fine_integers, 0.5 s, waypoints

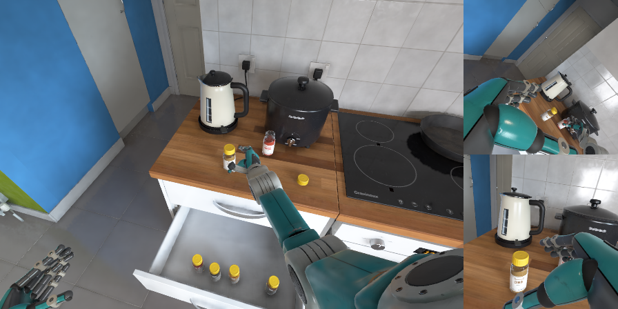R 454 -266 557, 73 28 -62, 54 -79 28, 63, tips 10 -8 81, 14 70 82, 3 70 83, -8 70 80, -19 69 68. L 279 100 697, 17 -98 13, -97 -14 21, 63, tips 10 8 81, 14 -69 82, 3 -70 83, -8 -70 80, -19 -69 68. Head -30 45. Camera 88 -40 1008, 61 -35 -71, -50 -87 0
45356,-26587,55722,-26393,-10092,-13717,6340,994,-770,8131,1392,6952,8207,265,6992,8269,-824,7016,8025,-1853,6871,6757,27949,9978,69708,12988,-8757,12334,6340,993,757,8135,1393,-6941,8211,261,-6972,8271,-831,-7025,8021,-1857,-6865,6761,-5232,7857

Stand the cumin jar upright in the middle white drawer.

45832,-29516,53993,-28744,-7700,-10459,6340,982,-761,8133,1394,6941,8211,259,6983,8273,-830,7005,8029,-1857,6864,6762,27936,9964,69715,12982,-8771,12340,6340,994,756,8135,1393,-6941,8211,261,-6972,8271,-831,-7024,8021,-1857,-6865,6761,-5236,7861
